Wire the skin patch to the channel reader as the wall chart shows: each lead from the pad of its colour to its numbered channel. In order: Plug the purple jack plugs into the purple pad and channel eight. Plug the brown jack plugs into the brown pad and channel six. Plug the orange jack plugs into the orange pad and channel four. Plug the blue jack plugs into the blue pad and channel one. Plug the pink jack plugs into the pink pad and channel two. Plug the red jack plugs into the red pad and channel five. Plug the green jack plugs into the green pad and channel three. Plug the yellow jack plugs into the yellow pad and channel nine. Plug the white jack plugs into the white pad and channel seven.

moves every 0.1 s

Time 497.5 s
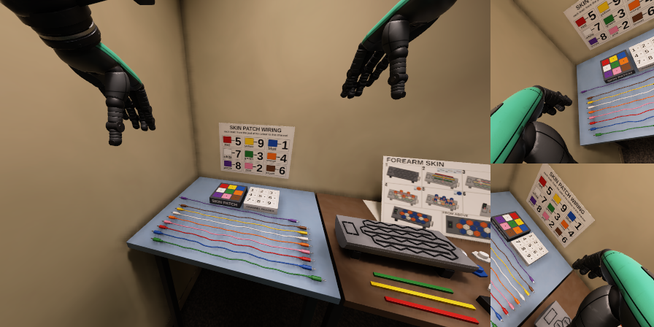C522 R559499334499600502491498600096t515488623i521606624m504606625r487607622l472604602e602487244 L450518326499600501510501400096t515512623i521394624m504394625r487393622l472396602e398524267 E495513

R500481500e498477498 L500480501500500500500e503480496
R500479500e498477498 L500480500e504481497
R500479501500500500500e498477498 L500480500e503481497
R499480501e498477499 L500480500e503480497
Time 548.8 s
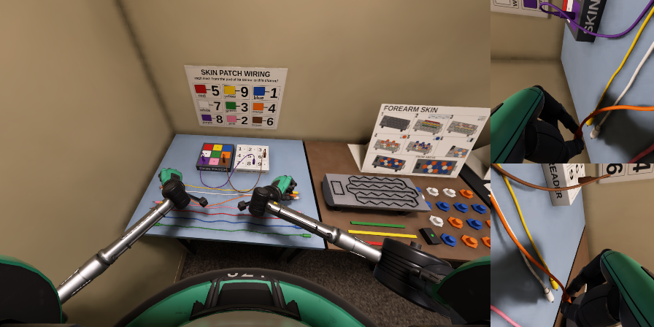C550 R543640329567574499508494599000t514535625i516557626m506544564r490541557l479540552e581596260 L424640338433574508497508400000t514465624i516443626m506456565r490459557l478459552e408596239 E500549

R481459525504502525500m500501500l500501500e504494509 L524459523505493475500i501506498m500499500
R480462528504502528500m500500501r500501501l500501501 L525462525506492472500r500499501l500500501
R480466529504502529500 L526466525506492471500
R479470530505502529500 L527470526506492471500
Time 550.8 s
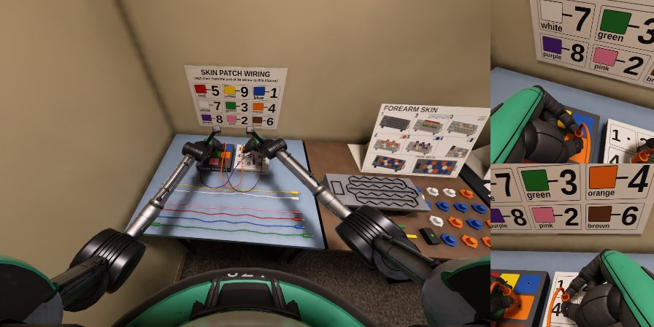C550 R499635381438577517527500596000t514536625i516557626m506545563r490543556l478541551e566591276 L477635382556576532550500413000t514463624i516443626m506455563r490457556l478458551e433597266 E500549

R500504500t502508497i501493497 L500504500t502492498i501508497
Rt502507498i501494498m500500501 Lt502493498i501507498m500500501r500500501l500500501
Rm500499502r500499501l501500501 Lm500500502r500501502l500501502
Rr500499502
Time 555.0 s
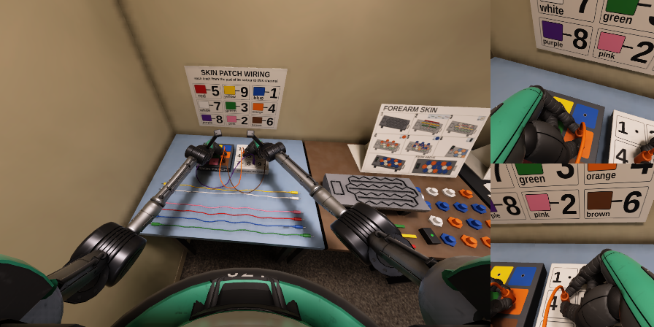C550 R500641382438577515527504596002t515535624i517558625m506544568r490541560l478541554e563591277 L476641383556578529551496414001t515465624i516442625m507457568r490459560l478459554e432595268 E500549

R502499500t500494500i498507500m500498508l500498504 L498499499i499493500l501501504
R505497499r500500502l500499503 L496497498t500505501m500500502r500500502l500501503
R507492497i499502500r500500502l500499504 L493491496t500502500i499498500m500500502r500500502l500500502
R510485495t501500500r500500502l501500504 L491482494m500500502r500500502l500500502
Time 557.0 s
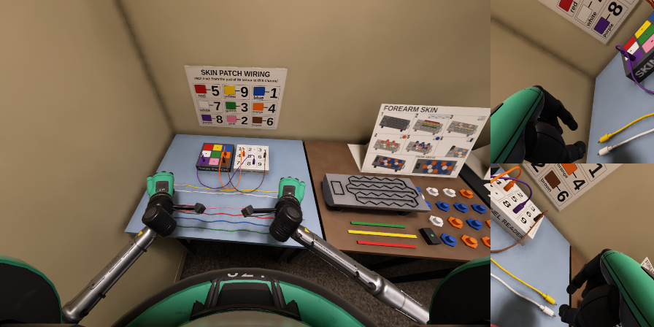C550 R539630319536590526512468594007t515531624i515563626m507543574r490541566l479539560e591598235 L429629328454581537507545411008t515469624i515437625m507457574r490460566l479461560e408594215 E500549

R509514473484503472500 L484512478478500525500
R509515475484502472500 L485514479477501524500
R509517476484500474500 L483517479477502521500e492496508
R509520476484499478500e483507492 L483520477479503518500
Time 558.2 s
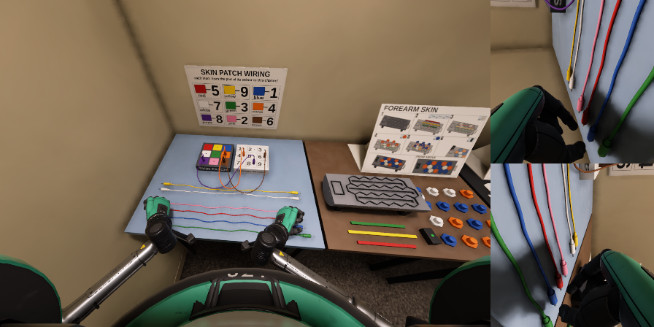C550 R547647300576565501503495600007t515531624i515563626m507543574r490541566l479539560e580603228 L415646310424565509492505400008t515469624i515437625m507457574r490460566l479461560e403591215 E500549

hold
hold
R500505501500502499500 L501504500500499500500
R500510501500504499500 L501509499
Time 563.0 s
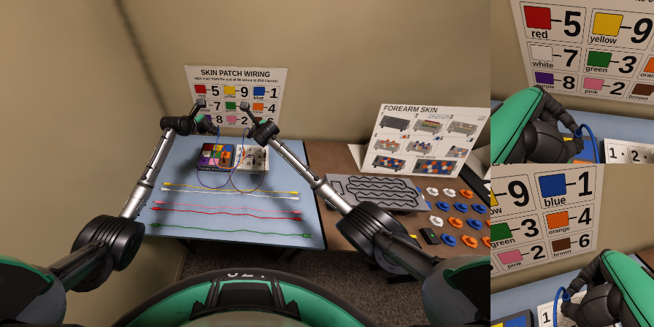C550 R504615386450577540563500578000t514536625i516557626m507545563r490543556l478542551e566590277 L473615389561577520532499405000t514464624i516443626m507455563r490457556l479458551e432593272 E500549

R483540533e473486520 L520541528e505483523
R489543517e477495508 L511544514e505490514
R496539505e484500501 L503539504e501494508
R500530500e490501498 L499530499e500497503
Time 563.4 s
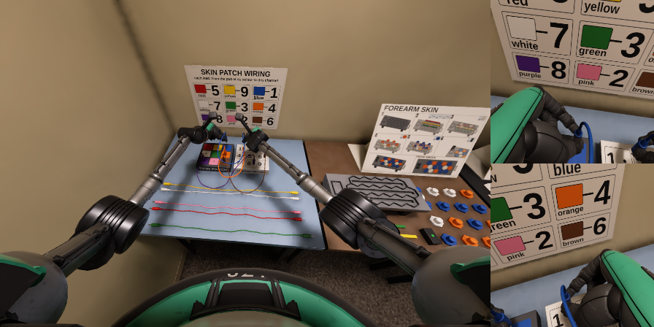C550 R500631392450577540563500578000t514536625i516557626m507545563r490543556l478542551e557586283 L477631395561576521533499406000t514464624i516443626m507455563r490457556l479458551e434587280 E500549

R502521499 L498521499500499501500e501499501
R501511499500500500500t502513496i502487495 L499511499t501489496i502510496e502500500
Rt502509497i502491497 Lt501493498i501506498
Rt502507498i501493498m500500501r500499501l501500501 L499501500t501494498i501505498m499500501r500500501l500500501
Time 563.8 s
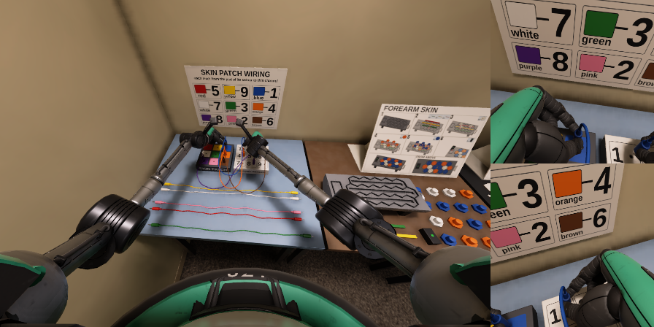C550 R500635392450577541563500578001t514536625i516557626m507545563r490543556l478542551e555586282 L477636395561577521533499406000t514464624i516442626m507455563r490457556l479458551e434587280 E500549

Rt502508498m500499502l501499502 Lm499500502
Rm500499503r500499502 Lr500500502l500501502
Lm500500502
Rt502510497i502490497 Lt501493498i501508498
R499502500499500500500t502511496i502488496m500500499r499500499 L502501499498500499500t501491497i501510497m500500499r499500499l500500499
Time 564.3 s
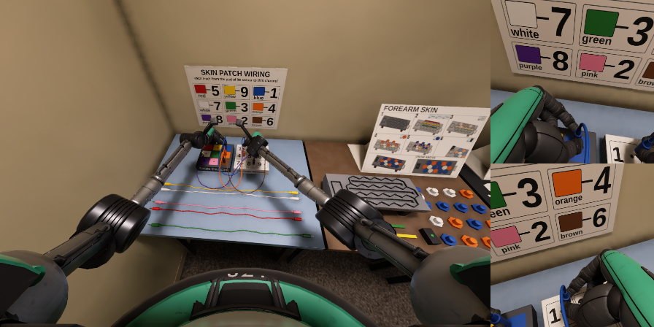C550 R500635392450577540563500578000t514536625i516558626m507544566r490542558l479541553e555586282 L477636395561577521533499406000t514464624i516442626m506455565r490458558l478459553e434587280 E500549

R498503501498500500500t502512496m500501498r499501499l500501499 L503502499497500498500l500499499
R498504501498500500500r500501498 L502503499t502490497m500500498r500499498
R500504500 L500505500499500500500l500499499
R500505500m500500499l500500499 L500505500
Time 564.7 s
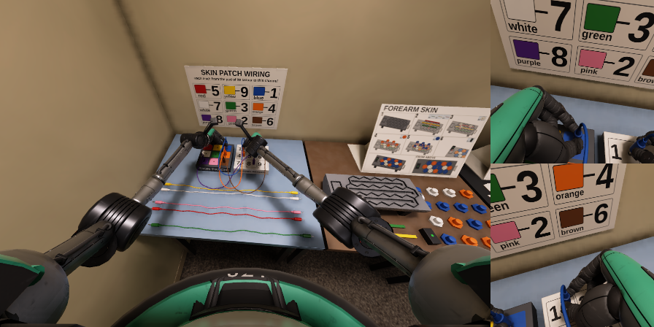C550 R500637393450578539563501578000t514536624i516557626m507545564r490543557l478542552e553585283 L478637394562576519533496406000t514464624i516442626m506455564r490457557l478458552e435586281 E500549

R500504500 L500504500
R500502500 L500503499
hold
hold
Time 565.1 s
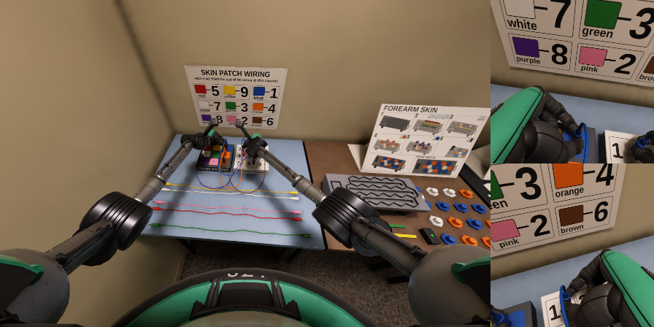C550 R500638393450578539563501578000t514536624i516557626m507545563r490543556l478542551e553585283 L478638395562576519533496406000t514464624i516442626m506455563r490457556l478458551e436586282 E500549

hold
R500502500 L500503500
R500504499 L500505500
R500505499t501513496i502487495 L500506500t501489497i502511497
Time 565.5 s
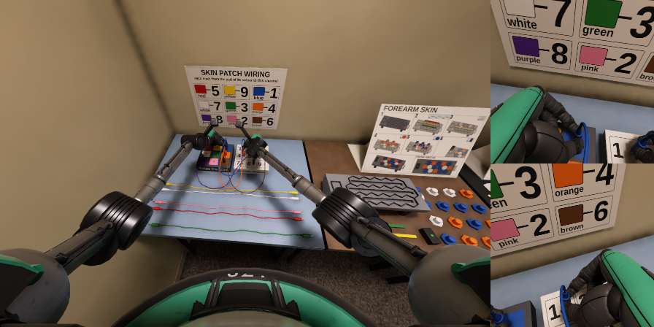C550 R500639393450577539563501578000t514536625i516557626m507545563r490543556l478542551e553585283 L478639395562576519533496406000t514464624i516442626m506455563r490457556l478458551e436586282 E500549

R500505500t501515495i502485494 L500506499t501487496i502513496
R500504500t502517494i503483493 L500504500t501485495i502515495
R500503500t502519493i503481493 L500504500t502483494i503517493
Rt503521492i504480492 Lt502481492i503518492
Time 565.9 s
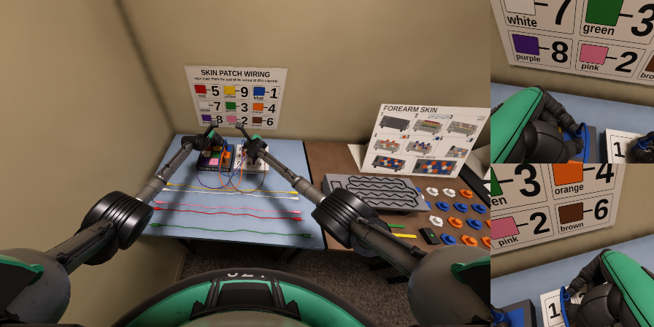C550 R500639393450577539563501578000t514536624i516557626m507545563r490543556l478542551e552585283 L478640395562576519533496406000t514464624i516443626m506455563r490457556l478458551e436586282 E500549

Rt503523491i504478490 Lt502479491i504520491
hold
Ri499477490 Lt502479492
L500502500t502480492
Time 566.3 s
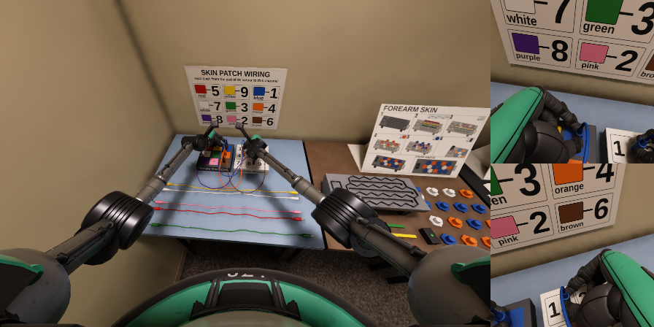C550 R500639393450577539563501578000t513537624i518557626m507545563r490543556l478542551e552585283 L478640395562576519533496406000t514462623i520443626m506455563r490457556l478458551e436586282 E500549

hold
hold
R501504501t506522491i504476489 L500503501
R501506501t506523491 L499505501t504479492i500522490
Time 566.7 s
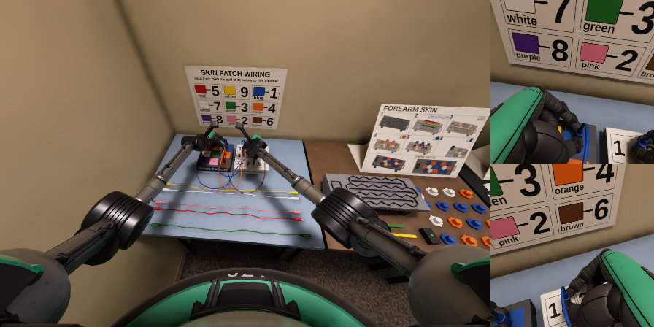C550 R500639393450577539563501578000t513537624i517557626m507545563r490543556l478542551e552585284 L478640395562576519533496406000t514462623i521443626m506455563r490457556l478458551e436586282 E500549

R501508501i504476489 L499507501
R501510501 L499510500
R501512500 L499512500i504521491
R501513500499500499500 L499513500
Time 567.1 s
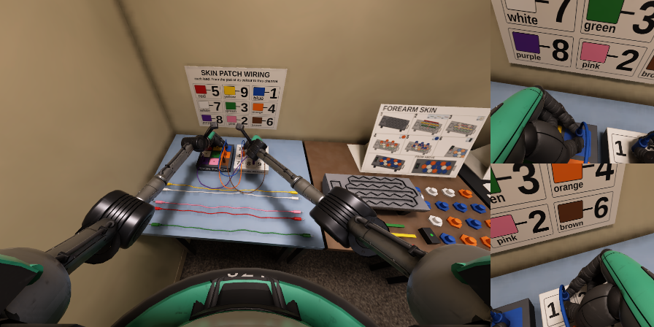C550 R500641393450577539563501578000t514537624i516556626m507545563r490543556l478542551e551585284 L477642395562576519533497406000t515463624i516443625m506455563r490457556l478458551e437586283 E500549

R500512500 L500511500
L500510499
L500510500
hold
L500510500
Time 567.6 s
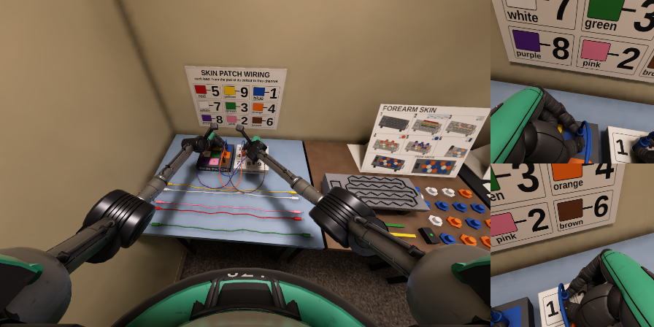C550 R500642394450577540562500578000t515537624i516556626m507545563r490543556l478542551e551585285 L477642395562576520533497406000t516463624i517443625m506455563r490457556l478458551e437585284 E500549

hold
Rt501518494i503482493 L500509500t500484494i502516494
R500507500t500506498i501494498 L500506500t500494498i501505498
R500503500t500499500i500501500 L500503500t500501500i500499500
R500500501t500499500i500501500 L500500501t500502500
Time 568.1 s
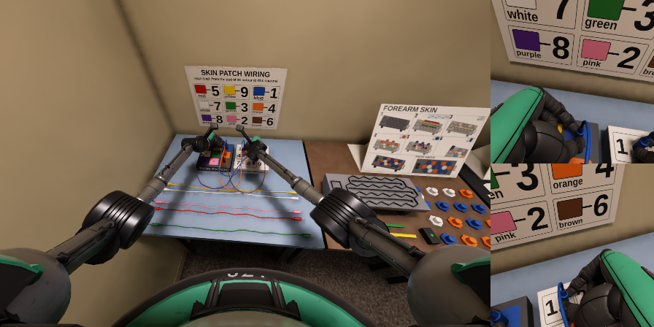C550 R500642393450578539563501578001t516535624i516558626m507545563r490543556l478542551e552585283 L477642394562576519533496406001t517464624i516442626m506455563r490457556l478458551e437586282 E500549

R500497501t500498500i500501500 L500497500499500500500t500502500i500499500
R501496499t500498500i500502500 L499495500t500502500i500498500
R503494497t500495499i499506499m500500502r500499501l500499501 L496495498t500503500i500496500
R505488495t500495500m500501504r500498504 L494490497
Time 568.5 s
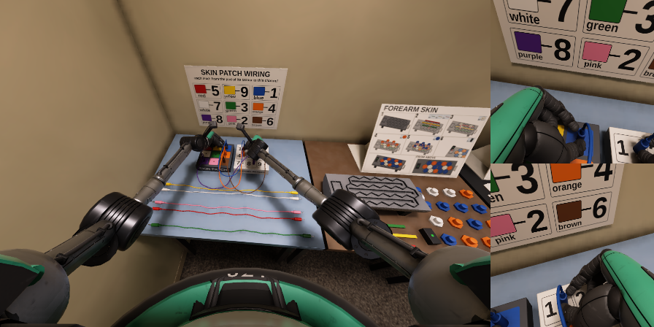C550 R501640392451578539563501578007t515532624i515561626m507545564r490542557l478541551e553586282 L476640394562576518533496406006t516467624i516439626m506455563r490457556l478458551e436586281 E500549

R509481491t500498500i500503500m500499506r500499504l501498505 L491483494i499498500m500500502r500502503l501502502
R515472481m500499503r500499507l501499504e534511486 L484475488502501501500t499501500m500501507r500501503l500501503
R523467468t500501500i500499500m499498505e545513479 L477471480504501503500m500500505r500502506l501502505
R530471454m499499505r500499505l500500502e552515468 L473473473510501509500m500500503
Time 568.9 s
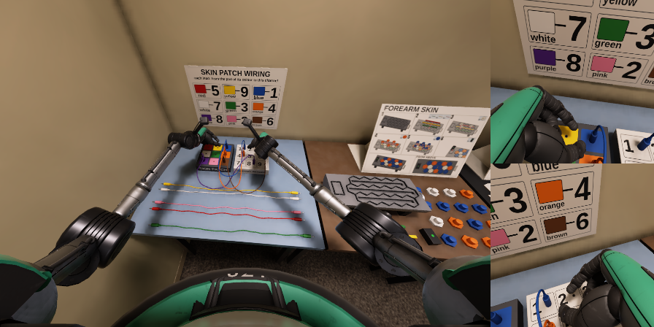C550 R509628382451578539563501578008t515531624i516563626m506543570r490540564l479540556e566590276 L468630388559578522533501406007t515469624i516437626m506456569r490459561l478460555e427590274 E500549

R535478445501499500500m500500505r500500502e554513460 L472478468516502516500m500500502r500500504
R535488444507495496500l500500502e555508453 L474485465518502521500m500500502r500500502l500500502
R531494448514490492500r500500501l500500502e554501450 L475490465517500523500m500500502r500500502
R526500454520487487500e546496452 L475495465514498524500m500500502l500500502
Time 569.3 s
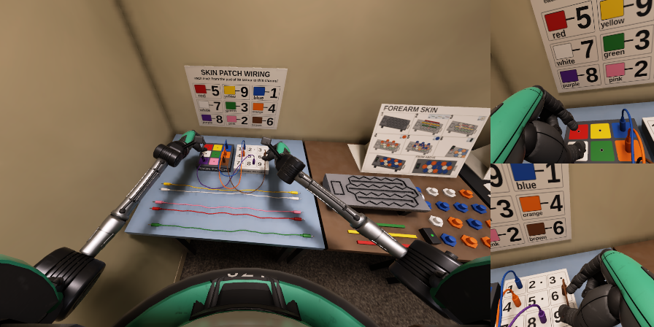C550 R523623360453576545556485582008t515531624i515563625m507544574r490540566l478540558e589594258 L456624374534584541527533410007t515469624i516437626m506456571r490459564l478461558e416595256 E500549

R521504459522487481500e536494455 L474498464511497525500m500500502r500500502
R518506460519490475500l501500501e526493462 L474500463507495527500m500500502r500501501
R517508458515495471500e519493468 L474503463502494528500m500500502r500501501l501500501
R517509460508500468500 L475505465498494528500
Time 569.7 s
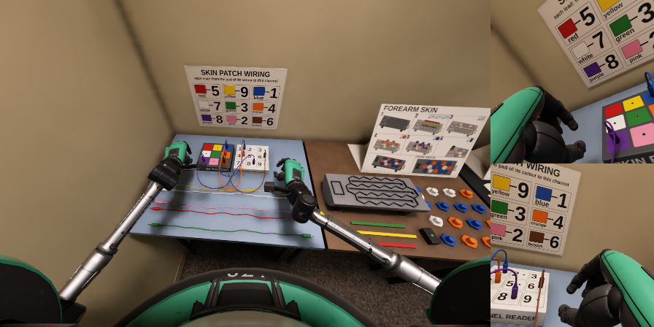C550 R532626343476576560533448579008t515531624i515563625m507544574r490540566l479539559e601591242 L444624359498587549517549414007t515469624i516437626m507456573r490460566l479461559e413599239 E500549

R516510463500504467500 L476507467495494528500m500500502
R514511468492507467500 L478509469491495528500
R512512472487508467500 L478510470488496528500
R510512476483508468500 L479512472485497527500
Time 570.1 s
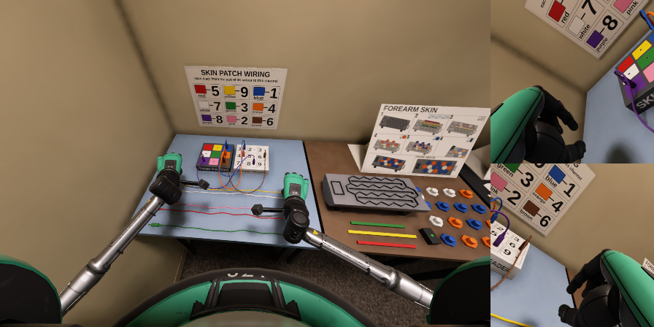C550 R540630330519584551515447583008t515531624i515563625m507544574r490540566l479540559e600592238 L433627346461584537504542409007t515469624i516438626m507456575r490460566l479461559e411598232 E500549

R508513478481508469500 L481513474483497526500
R507514481478508471500e476514514 L483515476482499526500e494497506
R507514484476507472500 L483516477481500525500e493496506
R506515487475506474500 L481520475482501521500
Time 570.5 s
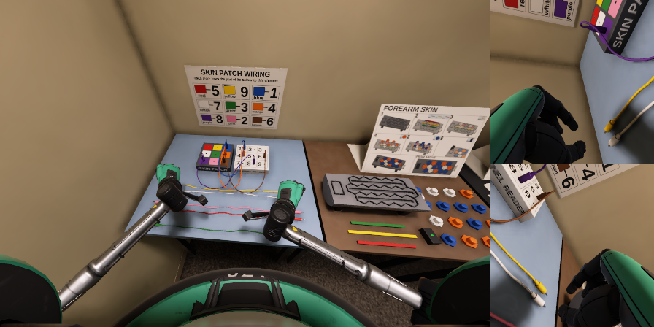C550 R545636321558579521506470595008t515531624i515563625m507544574r490540566l479540559e590598243 L424633335432571516494517402007t515469624i516438626m507456575r490460566l479461559e408596233 E500549

R505516487477505477500 L480523474484501516500
R505518487481503482500 L482526476490501510500
R506520488485502487500 L486525481
R505520491491501493500 L492522487
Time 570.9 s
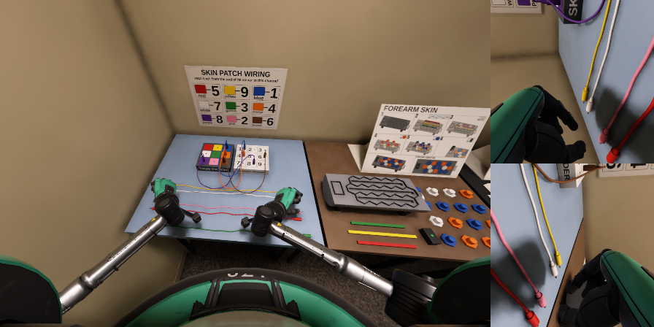C550 R548643316576565499506494600008t515531624i515563625m507544574r490540566l479540559e582600247 L417643325424564510492505400007t515469624i516438626m507456575r490460566l479461559e405594229 E500549

R503516495 L496516494
R501509498499500500500 L499508499
L500503500
R500500500500500500500 L500500500
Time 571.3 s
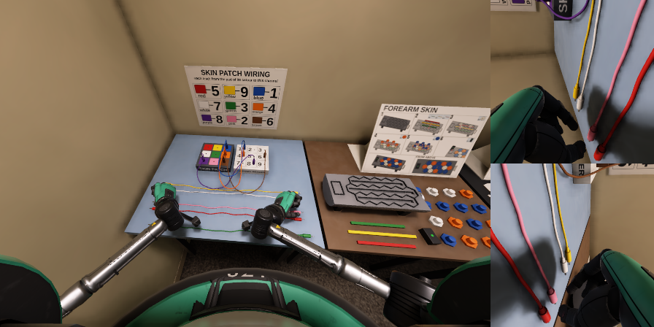C550 R548647315576565498506495600008t515531624i515563625m507544574r490540566l479540559e581601246 L417647324424564509492505400007t515469624i516438626m507456575r490460566l479461559e405594228 E500549

hold
hold
R500500500
R500503501 L500502500500499500500
R500507501 L500507501
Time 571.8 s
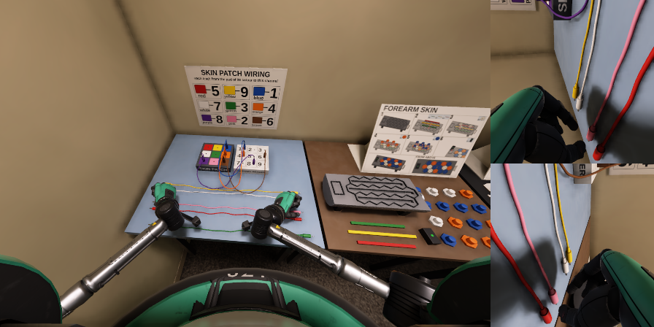C550 R548648315576565498506495600008t515531624i515563625m507544574r490540566l479540559e581601246 L417647324424564509493505400007t515469624i516438626m507456575r490460566l479461559e405594228 E500549

R500511501501501500500 L500511501500499500500
R500513501 L500513500
R500512500 L500512500
R500508500 L500508500
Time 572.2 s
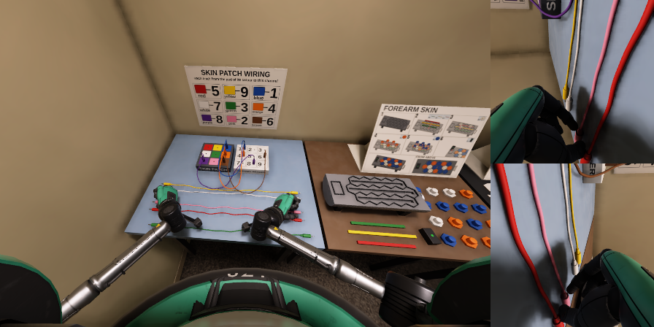C550 R548652315576564498507494600008t514531624i515563625m507544574r490540566l479540559e579602246 L417652325424564508493505400007t515469624i516438626m507456575r490460566l479461559e407596228 E500549

R500504500 L500504500
hold
Lt502501501
Rt503499501
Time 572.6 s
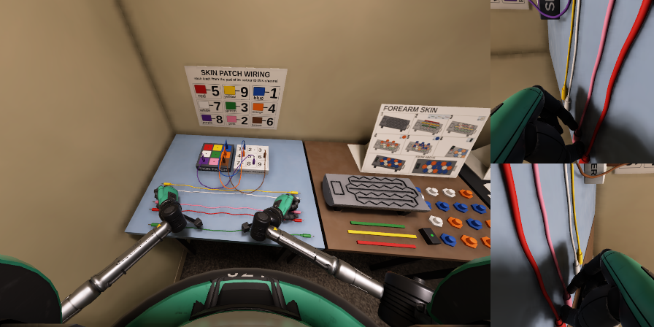C550 R548653315576565498507494600008t513531624i515563625m507544574r490540566l479540559e579602246 L417653325424564509493505400007t513468624i515438626m507456575r490460566l479461559e408596229 E500549

Li500499500
Rt504499501
Lt503502501
Rt503504500i500496500 Lt502496500i500504500
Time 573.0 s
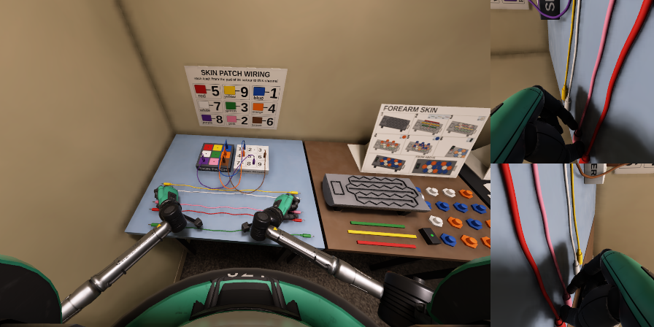C550 R548653315576565498507494600008t513531625i515563625m507544574r490540566l479540559e579602246 L417653325424564508493505400007t513468624i516437626m507456575r490460566l479461559e408596229 E500549

R501502500t502506500i500495500 L499502500t502495500i500505500
Rt502506500i501495500 Lt502494500i501505500
Rt502507500i501494500 Lt502494500i501506500
Rt502507500i501493500 Lt502494500i501507500
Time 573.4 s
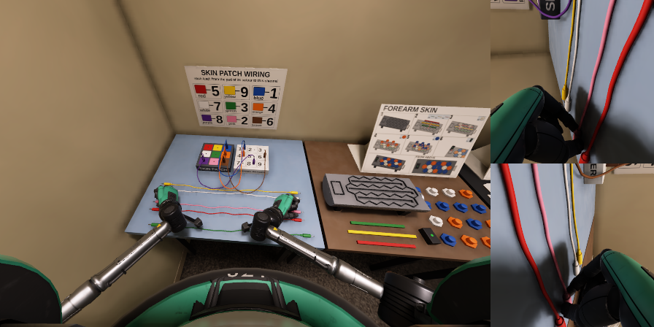C550 R548653315576565499507494600001t513536625i515559627m507544574r490540566l479540559e579602246 L417652325424564509493505400001t513464625i516441627m507456575r490460566l479461559e408596229 E500549

Rt502504498i501495498 Lt502496499i501505499m500500499
Rt503509496i502491496m500500498r500500498l500500499 Lt502491496i501509496m500500498r500500498l500500499
R502502500499500500500t503514495i502486494m500500497r500500497l500500497 Lt503486494i502513494m500500497r500500497l500500497
Ri503485494m500500497 Lt503486495i503514494m500500497
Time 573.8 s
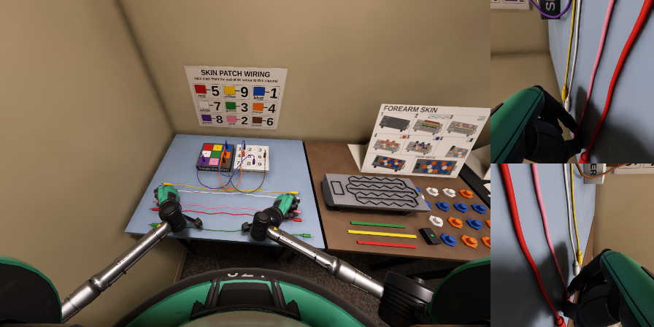C550 R548653315576564499507494600000t514537624i516559626m507544572r490540564l479540557e579602246 L417653325424564509493505400000t514463624i516441626m507456572r490460564l479461558e408596229 E500549

Rm500500497r500500497l500500498 Lm500500497r500500497l501500497
R501502499m500500497r500500497l500500498 Lm500500497r500500497
Ri502486495m500500497l501501498 Lm500500497l500500498
R500500500t502512496m500500497r500500497l501501498 L501500499t502488496m500500497r500500497l500500498
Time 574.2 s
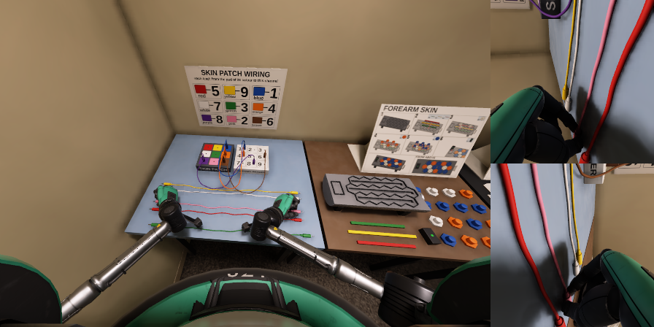C550 R548653315577564499507494600000t513538624i516559626m507544568r491540561l479540555e579602246 L416652325424564509493506400000t514463624i516441626m507456569r491460561l479460555e408596229 E500549

R498492504 L504492501500500499500
R495480510500500502500t502511496m500500497r499500497l500500498 L507480506501499497500m500500497r500499497l500499498
R491467518501501507500t502507498i502490497m500500497l500500498 L511467512504496492500t501490497i501511496m500500497l500499498
R488460524502501514500t501505498i501493498r500501498e502496514 L516461517506492485500t501494499i500507498m500500497e505503509
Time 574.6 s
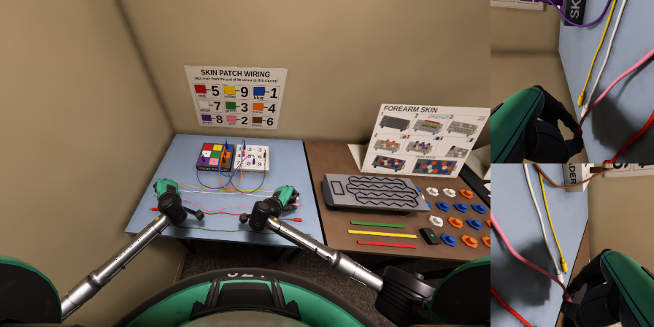C550 R545643321572570498508494600000t514536624i516558626m507544565r490540558l479541552e579601248 L420643328429570508498510400000t514463624i516442625m507456565r491459558l479460552e408596229 E500549

R487458531503502521500l500501500 L518459520509489479500r499498499l500499499
R487460534504502526500t501507498m500500501r500502500 L518461522511487476500m500500501r499498500l500499500
R486463537505502529500l500500501 L519464523512486474500t501493498l500500501
R486466538505502529500 L520467524512486474500r500500501
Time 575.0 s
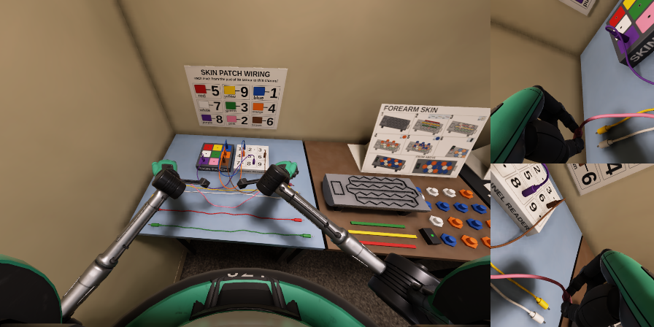C550 R538628335541591501513493599000t514536624i516558626m507544565r490542558l479541553e579600253 L429628338456589510522522405000t514464625i516442626m507456565r490458558l478459552e414599234 E500549

R486470540505502530500r500500501 L521471524512487474500
R487474541505502530500t501509498i501492498 L521475524512487473500
R487478542505503530500t502510497i502491497m500500499r500501499l500500499 L521477525512486473500
R487481542505503530500t502511496i502489496e490497513 L521480524512486473500t501492498i501508498e528506515
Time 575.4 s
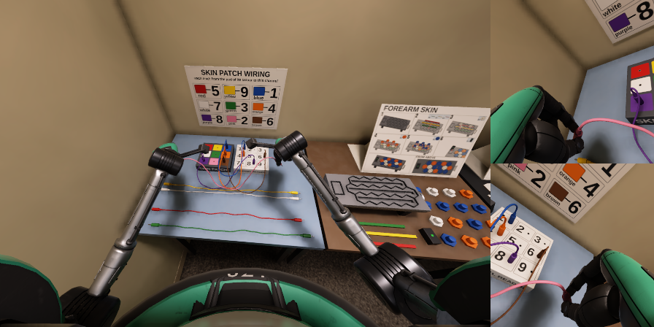C550 R531618353499600506520494598000t514537624i516558626m507544565r490542558l478541553e574599259 L439618348490597521549523416000t514464625i516442626m507456565r490458558l478459553e426603241 E500549

R488485542505503531500t502512496i502487496m500501498r499501498l500501498 L522484523513486473500e523504513
R488488543505502531500t502513495i502487495 L521486523513486473500e510500513
R487492543506503531500e495494514 L521489523513486473500t501491497i501509497m500500499e503498513
R485497545506503529500i502487495e498491517 L522494524512486474500t501493498i501507498r500499499l500500499e501497512
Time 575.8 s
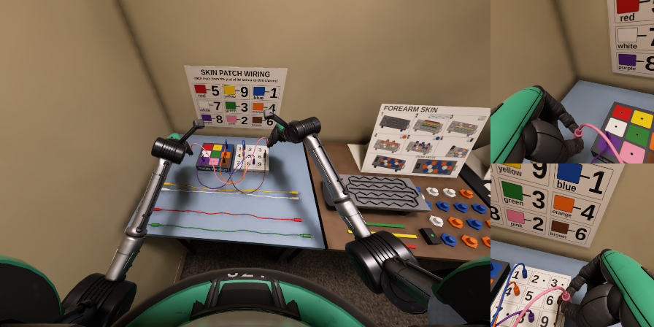C550 R523612371456589514525498597000t513536624i516557625m507545563r490543556l478542551e570597265 L449612359522589540573513432000t514464625i516442626m507456565r490458558l478459553e432604247 E500549

R482505549505502525500t502514496e497486525 L528501525511487474500t501492497i501508497e501497513
R479514549503502519500e496481531 L530510526510489478500t501493498i501507498e498496516
R481530540e497479530 L527529524506493487500t501491497i501508497l501500500e501496513
R486543528501501503500e493483523 L521542518t502490497i502509497e503497511
